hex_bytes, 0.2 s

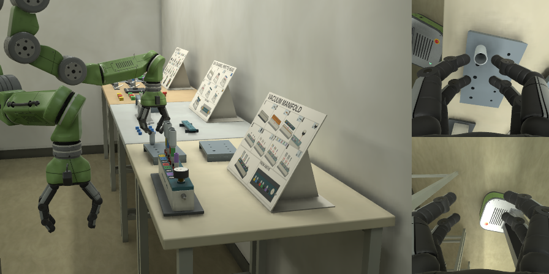R -293 449 1075, 0 100 0, -97 0 -25, 68, tips 18 -42 146, 18 42 146, -18 42 146, -18 -42 147. L -196 439 1944, -1 100 0, 89 1 45, 30, tips 18 23 147, 18 -23 147, -18 -22 146, -18 22 147. Base. Camera 1384, 0 23 97, 100 0 0

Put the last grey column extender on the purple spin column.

8008008008008008007578008008008008008008008008008008008007FA80A8BA800800800C35800800800800800800800800800800800800800800800
